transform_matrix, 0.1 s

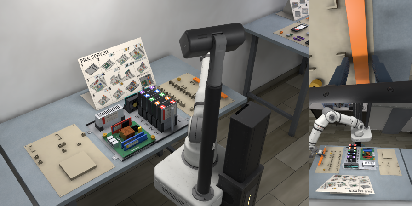R 413 -537 24, 0 0 -100, -12 -99 0, 42. Base. Camera -610 945 1208, 57 -57 -59, -71 -70 -1
matrix: 0.992 -0.124 0.001 0.413 -0.124 -0.992 0.001 -0.537 0.001 -0.001 -1.000 0.024; gripper: 0.042
base: 0.000 0.000 0.000

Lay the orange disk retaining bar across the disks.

matrix: 0.992 -0.124 0.002 0.413 -0.124 -0.992 0.000 -0.537 0.002 0.000 -1.000 0.023; gripper: 0.002
